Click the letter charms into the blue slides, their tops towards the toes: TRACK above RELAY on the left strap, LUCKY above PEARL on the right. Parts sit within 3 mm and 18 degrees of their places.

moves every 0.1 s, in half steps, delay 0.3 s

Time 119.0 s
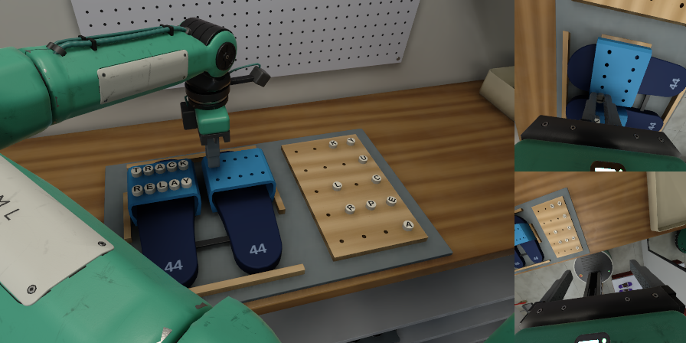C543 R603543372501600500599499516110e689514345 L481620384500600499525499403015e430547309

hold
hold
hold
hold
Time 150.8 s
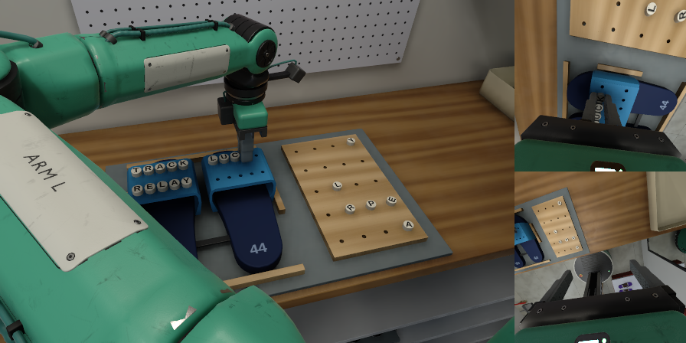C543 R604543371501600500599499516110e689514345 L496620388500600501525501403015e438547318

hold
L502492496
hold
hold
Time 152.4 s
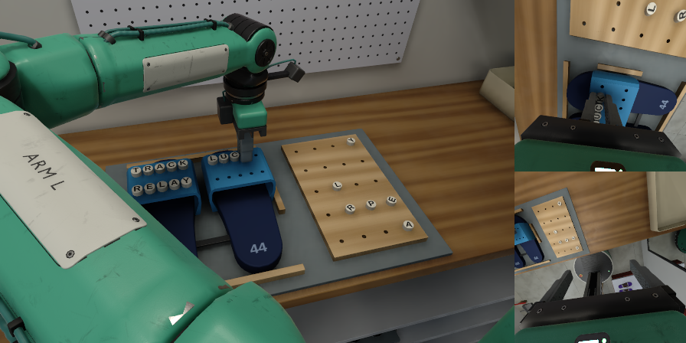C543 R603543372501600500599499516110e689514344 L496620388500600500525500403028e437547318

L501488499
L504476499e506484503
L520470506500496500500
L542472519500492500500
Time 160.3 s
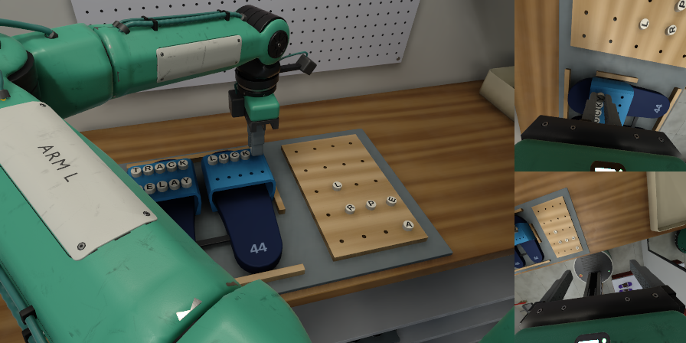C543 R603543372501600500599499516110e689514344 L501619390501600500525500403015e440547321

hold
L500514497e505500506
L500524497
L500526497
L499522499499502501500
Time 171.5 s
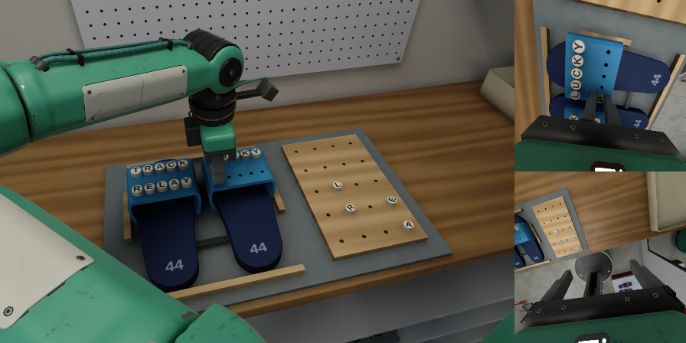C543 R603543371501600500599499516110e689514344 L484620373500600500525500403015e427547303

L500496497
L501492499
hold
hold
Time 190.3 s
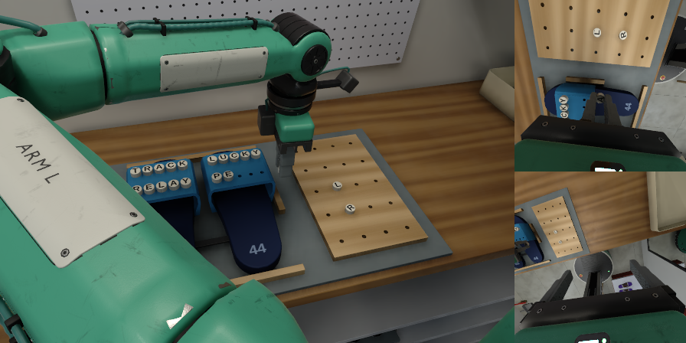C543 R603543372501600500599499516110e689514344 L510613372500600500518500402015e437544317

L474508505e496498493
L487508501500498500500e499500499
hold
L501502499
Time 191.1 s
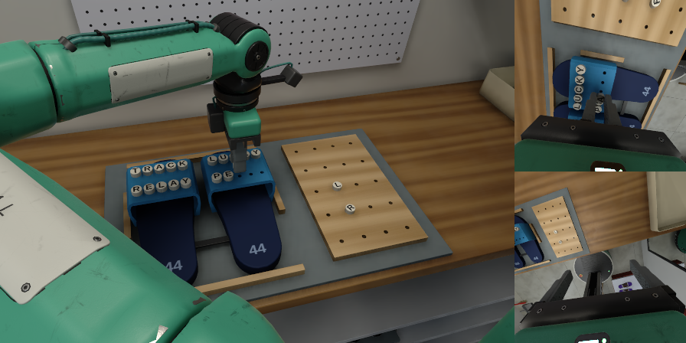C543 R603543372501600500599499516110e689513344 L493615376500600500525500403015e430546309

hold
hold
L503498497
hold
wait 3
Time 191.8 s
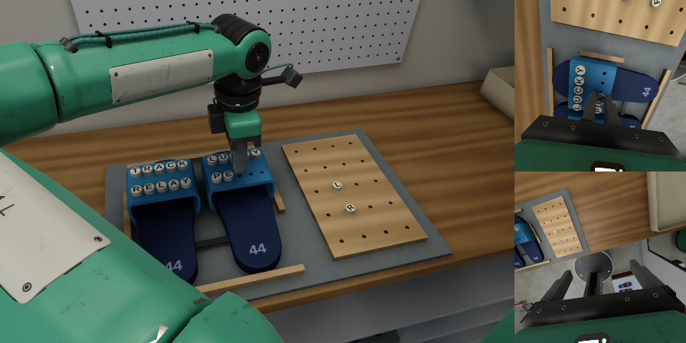C543 R603543372501600500599499516110e689513344 L494615376500600500525500403015e430546309

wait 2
L503506497
L503516497
L503522497
L501520499
L500512497
hold
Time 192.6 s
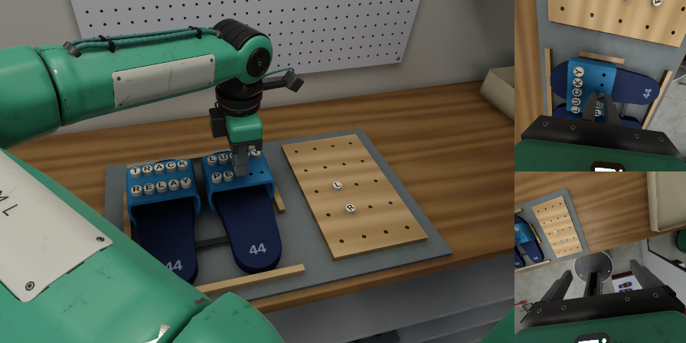C543 R603543372501600500599499516110e689513344 L494618375500600500525500403015e431547309

hold
L501514499
L501524499
L500526497
L500524497
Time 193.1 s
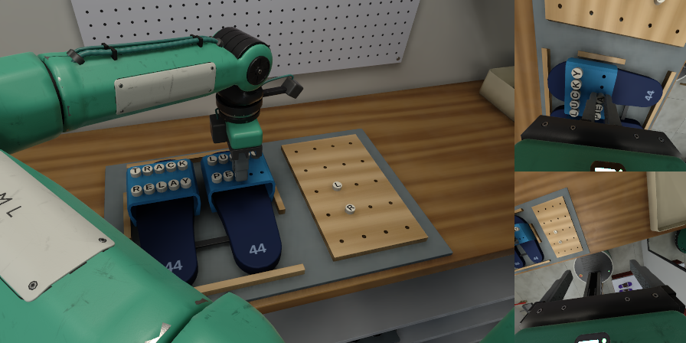C543 R603543372501600500599499516110e689513345 L494620375500600500525500403015e431548310

L500510497
L500496497
L500492497
hold
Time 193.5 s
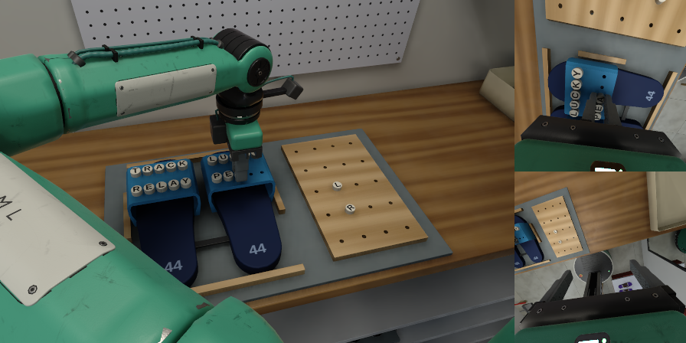C543 R603543371501600500599499516110e689514345 L494620375500600500525500403015e431548310

L502492496
hold
hold
hold
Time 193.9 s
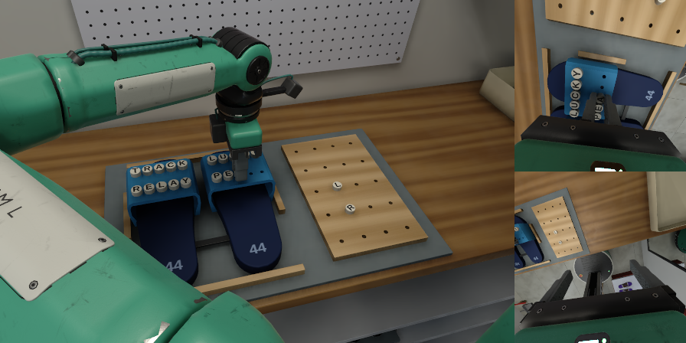C543 R603543372501600500599499516110e689514344 L494620376500600500525500403015e430548309

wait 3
L500498497
L500500497
hold
L499500499499500501513
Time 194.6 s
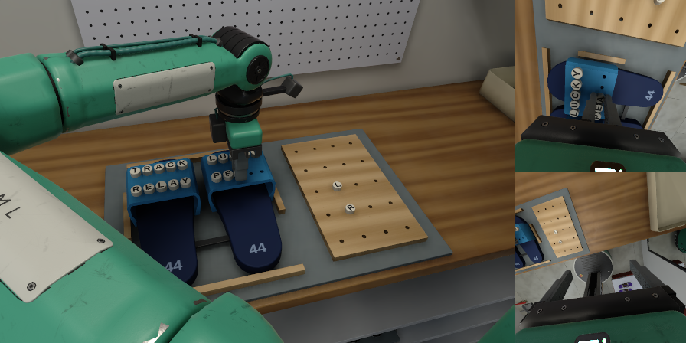C543 R603543372501600500599499516110e689513344 L494620375500600500525500403015e430548309

L499500499
L500500497500500500500
L500500497
L500496497e503496503
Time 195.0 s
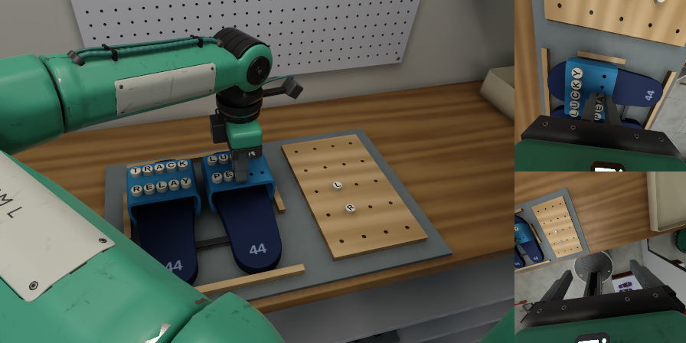C543 R603543372501600500599499516110e689513344 L494620375500600499525499403028e431548310

L500486497e503490503
L503476497e504484502
L519464497500494500500e508486509
L540460493500488500500e513488518
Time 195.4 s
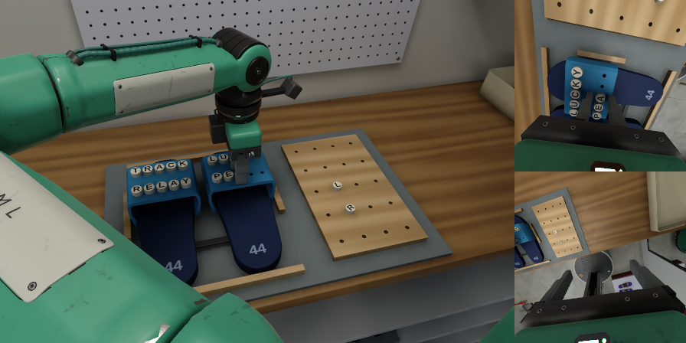C543 R603543372501600500599499516110e689513345 L494619375500600499525499403028e430547309

L570474490500484500500e530486538
L593502486500480500500e544494554
L607520486500478500500e553502563
L610532486500478500500e558510566
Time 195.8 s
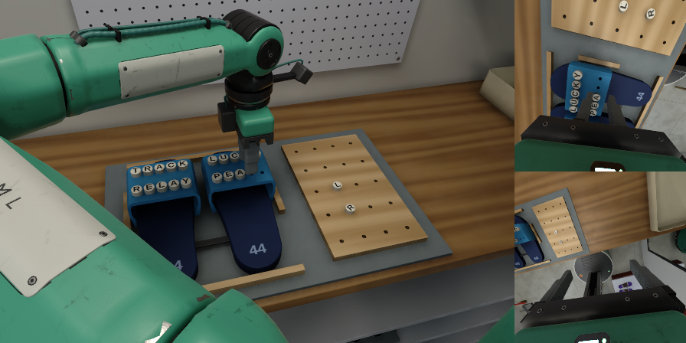C543 R603543372501600500599499516110e689513344 L499613375500600500530500405028e432545311

L608542485500478500500e565518568
L605548485500478500500e568522565
L598548486500478500500
L585546487500478500500
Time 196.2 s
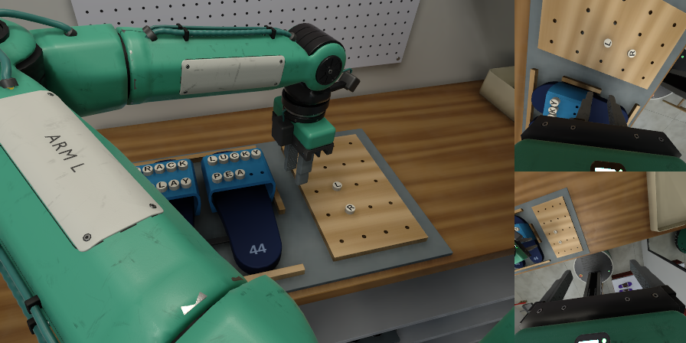C543 R603543372501600500599499516110e689514344 L521618372500600500545500411028e442544322

L564542490501480499500
L544538492501486499500
L520528495501492499500
L507520496500494500500
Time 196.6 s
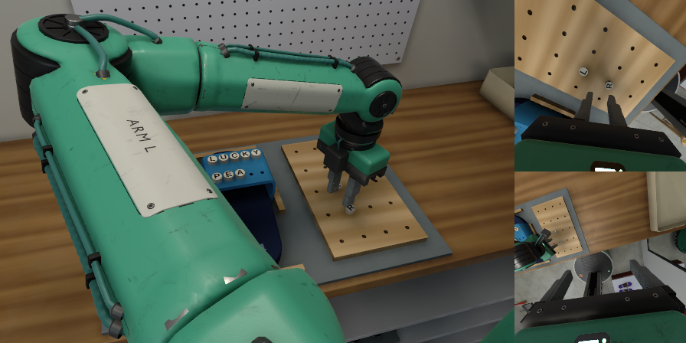C543 R604543372501600500599499516110e689514344 L541628369500600499559500419028e456549335

L499510499500496500500
L499504499
L499502499
hold
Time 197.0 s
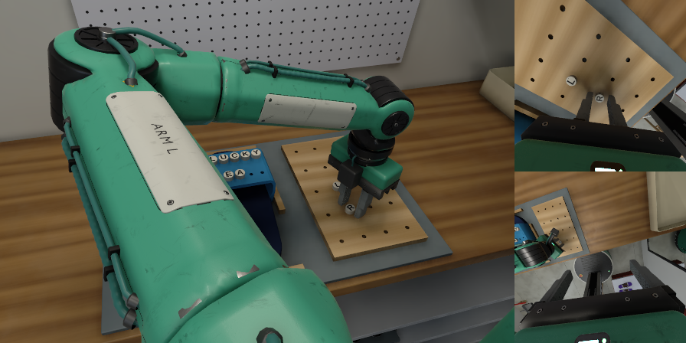C543 R603543372501600500599499516110e689514344 L545634369500600499564500423028e461554338

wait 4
L497498497
hold
hold
L499498499
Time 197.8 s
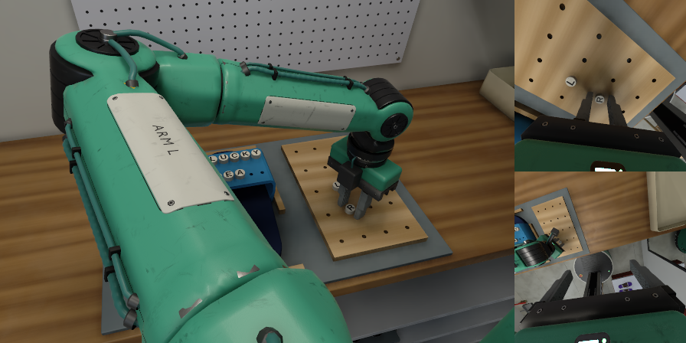C543 R604543372501600500599499516110e689514344 L545635369500600499564500423028e461554338

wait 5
L499498499500500500472
hold
hold
hold
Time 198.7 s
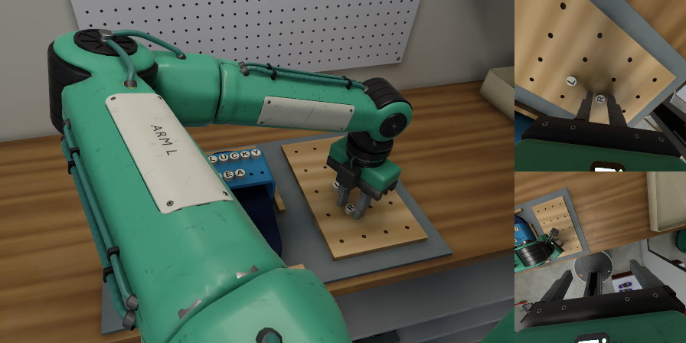C543 R604543372501600500599499516110e689514344 L545635369500600499564500423028e461554338

L500494497
L500484497
L493468498501502499500e492478494
L482454501501508499500
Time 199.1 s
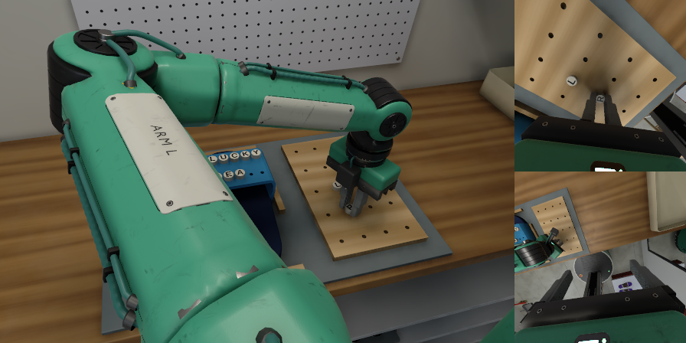C543 R604543372501600500599499516110e689514344 L544635369500600499564500423015e461554338

L463444504500514500500
L439442507499520501500
L420442511500522500500
L410448515500522500500
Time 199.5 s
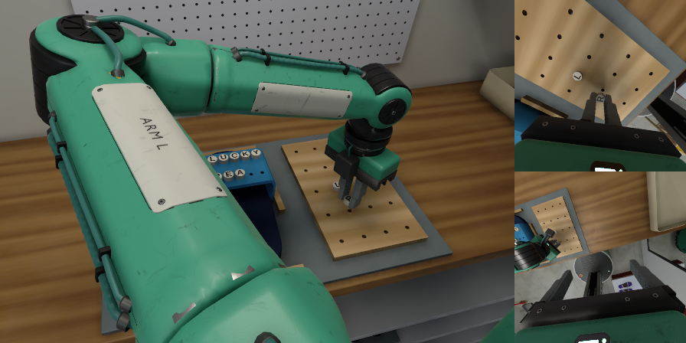C543 R604543372501600500599499516110e689514344 L541626369500600500560500420015e457549335

L405454514500522500500e443480447
L402460514500524500500e448482447
L405470514500522500500
L409480513500522500500
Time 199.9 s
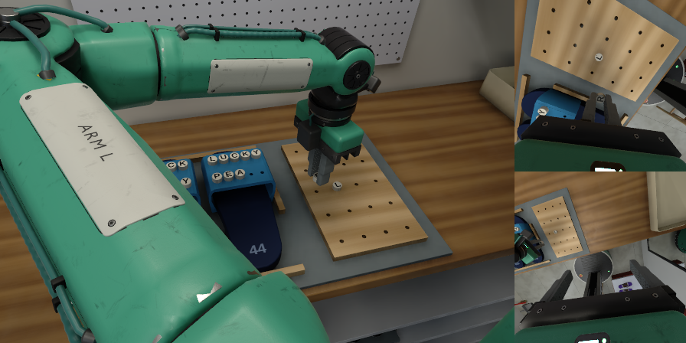C543 R603543372501600500599499516110e689514344 L523615373500600500546500411015e445544325

L422494512500520500500
L440510509500516503500
L463518504500510503500
L483518502501508501500
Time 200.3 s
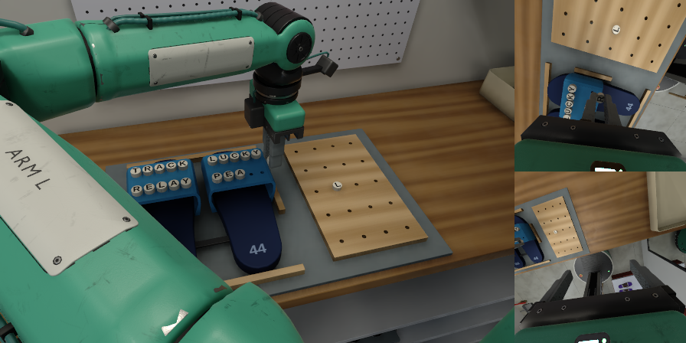C543 R603543372501600500599499516110e689514344 L505611375501600500533499405015e437543316

L494512500
L499506499500502500500
L500502497
L501500499
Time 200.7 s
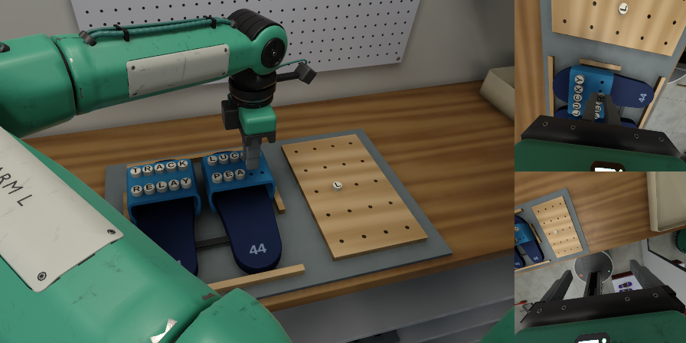C543 R603543372501600500599499516110e689514344 L498615377500600500525500403015e433546312

hold
hold
hold
hold
hold
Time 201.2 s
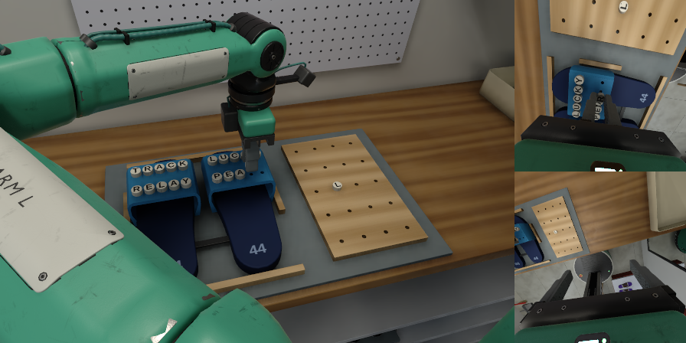C543 R603543372501600500599499516110e689514344 L498615377500600499525499403015e433546313

L503498497
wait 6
L501508499
L501516499
L499522499e503506506
L499520499e504502504
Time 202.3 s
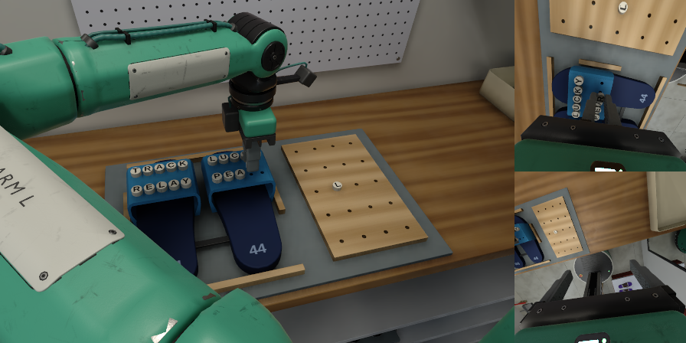C543 R603543372501600500599499516110e689514344 L499615377500600499525500403015e433547313

L501514499
hold
hold
hold
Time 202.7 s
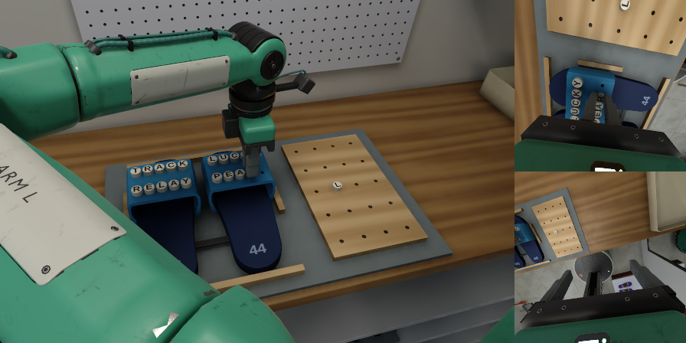C543 R603543371501600500599499516110e689514344 L499620377500600499525499403015e434547313

L500512497
L500522497
L500526497
L500524497
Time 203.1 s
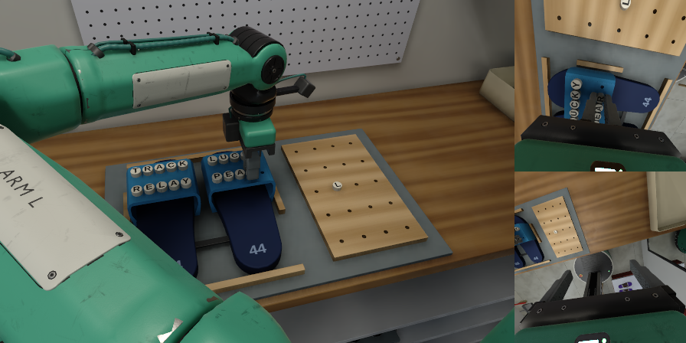C543 R603543372501600500599499516110e689514344 L499620377500600499525500403015e434547313

L500510497
L500496497
L500494497
hold
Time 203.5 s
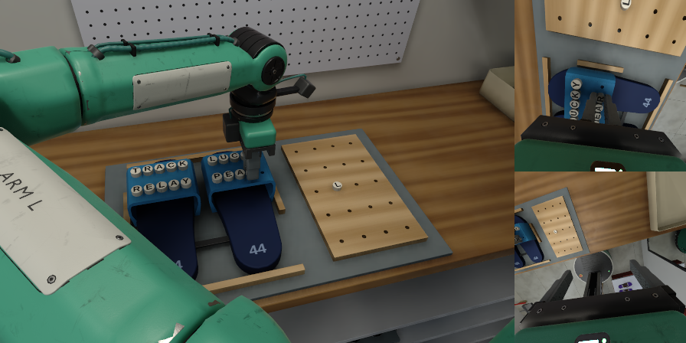C543 R604543371501600500599499516110e689514344 L499620377500600500525500403015e434548313

hold
hold
L501494499
hold
